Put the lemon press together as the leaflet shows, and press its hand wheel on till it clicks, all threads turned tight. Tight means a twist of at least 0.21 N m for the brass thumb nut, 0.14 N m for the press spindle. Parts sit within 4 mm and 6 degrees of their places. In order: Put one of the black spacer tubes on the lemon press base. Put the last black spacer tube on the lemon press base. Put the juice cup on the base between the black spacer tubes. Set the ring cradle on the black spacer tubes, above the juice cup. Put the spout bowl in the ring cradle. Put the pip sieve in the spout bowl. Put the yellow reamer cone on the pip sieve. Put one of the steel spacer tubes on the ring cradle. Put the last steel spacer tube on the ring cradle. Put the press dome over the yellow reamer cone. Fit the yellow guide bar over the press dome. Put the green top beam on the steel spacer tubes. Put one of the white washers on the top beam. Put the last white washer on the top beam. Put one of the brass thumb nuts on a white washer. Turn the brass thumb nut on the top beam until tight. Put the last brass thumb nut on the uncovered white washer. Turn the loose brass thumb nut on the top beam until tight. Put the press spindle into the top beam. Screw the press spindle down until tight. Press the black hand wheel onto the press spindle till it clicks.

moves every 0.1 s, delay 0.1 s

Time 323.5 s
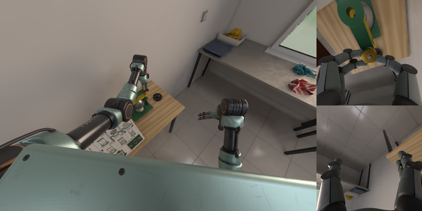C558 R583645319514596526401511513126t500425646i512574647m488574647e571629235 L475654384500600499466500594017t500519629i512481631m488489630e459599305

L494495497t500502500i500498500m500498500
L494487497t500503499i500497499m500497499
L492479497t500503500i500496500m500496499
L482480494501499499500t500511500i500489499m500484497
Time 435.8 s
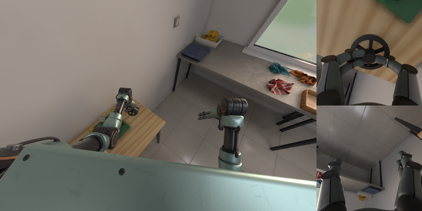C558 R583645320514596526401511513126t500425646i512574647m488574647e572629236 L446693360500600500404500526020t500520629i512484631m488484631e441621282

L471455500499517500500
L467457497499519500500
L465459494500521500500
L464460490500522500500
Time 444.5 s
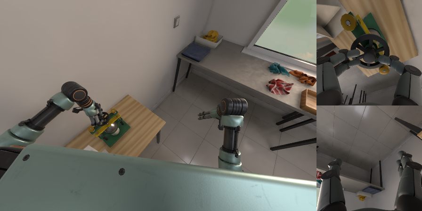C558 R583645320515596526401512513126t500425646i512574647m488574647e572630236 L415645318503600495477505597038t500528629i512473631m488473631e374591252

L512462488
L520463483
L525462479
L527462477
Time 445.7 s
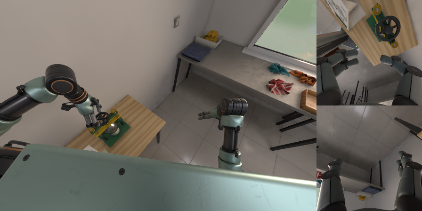C558 R583645320515596526401512513126t500425646i512574647m488574647e572630236 L431616305503600495477505597046t500532629i512469631m488469631e368573260

hold
hold
hold
hold
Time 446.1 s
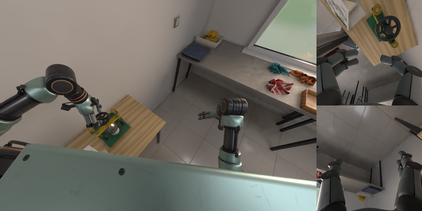C558 R583645320515596526401512513126t500425646i512574647m488574647e572630236 L431616305503600495477505597046t500532629i512469631m488469631e368573260

hold
hold
hold
hold
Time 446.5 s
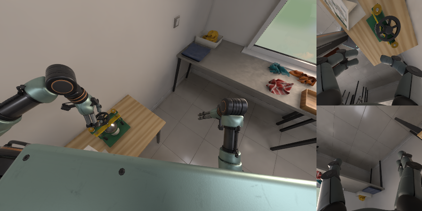C558 R583645320515596526401512513126t500425646i512574647m488574647e572630236 L431616305503600495477505597046t500532629i512469631m488469631e368573260

done
